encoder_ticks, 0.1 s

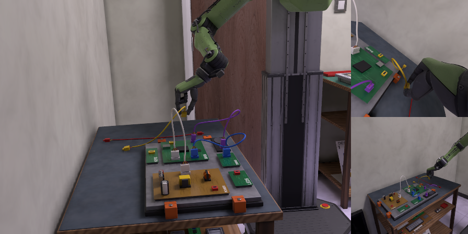R joints -24 49 100 -79 103, 302 -544 907, 1 -15 -99, 11 -98 15, 5, tips 15 32 124, 15 60 125, 7 45 63, -10 43 56. Torso joints 859. Base. Camera 1671 -613 1271, -96 3 -27, 4 100 -5
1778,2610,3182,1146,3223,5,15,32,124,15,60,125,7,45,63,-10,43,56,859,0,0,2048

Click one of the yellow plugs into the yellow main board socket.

1820,2612,3070,1343,3358,0,18,51,117,19,41,118,7,45,63,-10,43,56,859,0,0,2048
